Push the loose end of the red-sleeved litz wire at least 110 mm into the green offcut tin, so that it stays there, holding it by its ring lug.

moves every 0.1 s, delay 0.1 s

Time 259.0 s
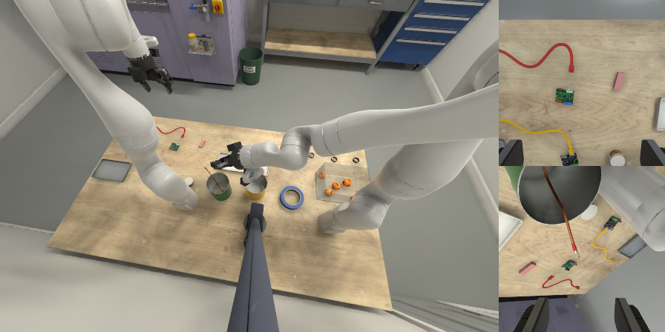C563 R471636324430567524435453440051e577523289 L408617395500600500599500485085e440525325

hold
hold
hold
hold
hold
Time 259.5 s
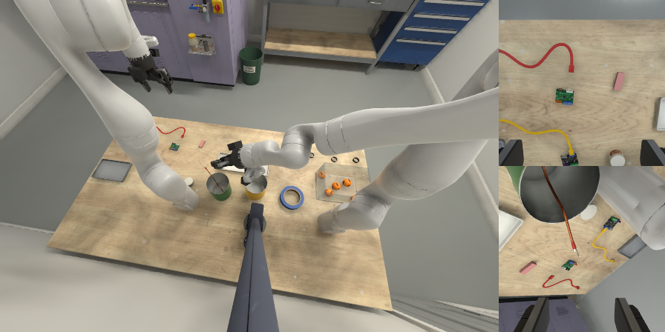C563 R471636324430567524435453440051e577523289 L408617395500600500599500485085e440525325

hold
hold
hold
hold
hold
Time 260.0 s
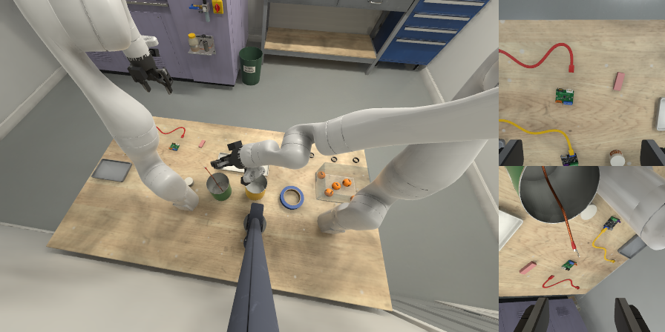C563 R471636324430567524435453440051e577523290 L408617395500600500599500485085e440525325

hold
hold
hold
hold
hold
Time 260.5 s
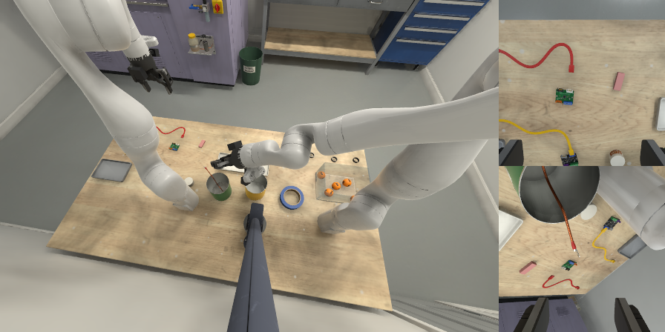C563 R471636324430567524435453440051e577523290 L408617395500600500599500485085e440525325

done
